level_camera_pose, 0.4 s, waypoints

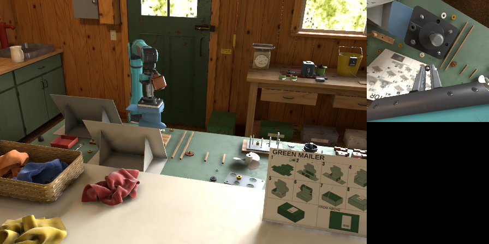R -179 631 1768, 0 100 -2, 91 1 41, 12. Base. Camera 967, 1 41 91, 100 -2 0
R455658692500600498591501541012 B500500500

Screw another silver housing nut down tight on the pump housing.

R464653699500600497564502577007
